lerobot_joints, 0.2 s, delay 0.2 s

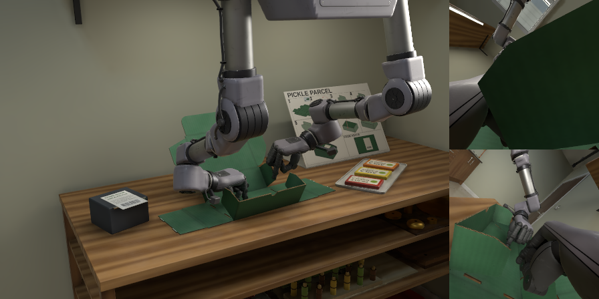R joints -19 4 98 70 -70 -103, 290 -91 69, 23 42 -88, 11 89 45, 0, tips 21 44 80, 20 47 125, 5 44 74, -11 40 66, -27 37 60. L joints -6 -3 72 71 -74 -119, 297 21 12, 17 -53 -83, 1 84 -54, 0, tips 21 -44 80, 21 -50 125, 5 -43 74, -11 -40 66, -27 -37 60. Torso joints 611. Base. Camera -748 745 525, 81 -52 -27, -54 -84 -3
{"right_j1.pos": -18.6, "right_j2.pos": 3.6, "right_j3.pos": 98.0, "right_j4.pos": 70.1, "right_j5.pos": -70.5, "right_j6.pos": -103.1, "right_grip.pos": 0, "right_thumb_x.pos": 20.8, "right_thumb_y.pos": 44.5, "right_thumb_z.pos": 80.0, "right_index_x.pos": 20.4, "right_index_y.pos": 47.5, "right_index_z.pos": 124.7, "right_middle_x.pos": 5.0, "right_middle_y.pos": 43.5, "right_middle_z.pos": 74.3, "right_ring_x.pos": -11.3, "right_ring_y.pos": 39.8, "right_ring_z.pos": 66.0, "right_little_x.pos": -27.0, "right_little_y.pos": 37.2, "right_little_z.pos": 59.8, "left_j1.pos": -6.1, "left_j2.pos": -3.2, "left_j3.pos": 72.2, "left_j4.pos": 71.3, "left_j5.pos": -74.3, "left_j6.pos": -119.2, "left_grip.pos": 0, "left_thumb_x.pos": 21.1, "left_thumb_y.pos": -43.9, "left_thumb_z.pos": 80.3, "left_index_x.pos": 20.7, "left_index_y.pos": -50.1, "left_index_z.pos": 125.4, "left_middle_x.pos": 5.0, "left_middle_y.pos": -43.4, "left_middle_z.pos": 74.2, "left_ring_x.pos": -11.3, "left_ring_y.pos": -39.8, "left_ring_z.pos": 66.1, "left_little_x.pos": -26.9, "left_little_y.pos": -37.1, "left_little_z.pos": 60.0, "t1.pos": 610.7, "forward.pos": 0.0, "left.pos": 0.0, "turn_left.pos": 0.0}

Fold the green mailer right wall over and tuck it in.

{"right_j1.pos": -18.1, "right_j2.pos": 13.7, "right_j3.pos": 110.2, "right_j4.pos": 65.0, "right_j5.pos": -82.7, "right_j6.pos": -86.1, "right_grip.pos": 0, "right_thumb_x.pos": 20.8, "right_thumb_y.pos": 44.6, "right_thumb_z.pos": 79.8, "right_index_x.pos": 20.5, "right_index_y.pos": 47.3, "right_index_z.pos": 124.8, "right_middle_x.pos": 5.0, "right_middle_y.pos": 43.5, "right_middle_z.pos": 74.2, "right_ring_x.pos": -11.2, "right_ring_y.pos": 39.8, "right_ring_z.pos": 65.9, "right_little_x.pos": -26.9, "right_little_y.pos": 37.2, "right_little_z.pos": 59.7, "left_j1.pos": -6.0, "left_j2.pos": -3.3, "left_j3.pos": 71.2, "left_j4.pos": 70.8, "left_j5.pos": -73.6, "left_j6.pos": -120.0, "left_grip.pos": 0, "left_thumb_x.pos": 21.1, "left_thumb_y.pos": -44.0, "left_thumb_z.pos": 79.9, "left_index_x.pos": 20.7, "left_index_y.pos": -49.3, "left_index_z.pos": 124.5, "left_middle_x.pos": 5.0, "left_middle_y.pos": -43.9, "left_middle_z.pos": 73.9, "left_ring_x.pos": -11.1, "left_ring_y.pos": -39.8, "left_ring_z.pos": 66.0, "left_little_x.pos": -26.9, "left_little_y.pos": -37.3, "left_little_z.pos": 60.3, "t1.pos": 610.1, "forward.pos": 0.0, "left.pos": 0.0, "turn_left.pos": 0.0}
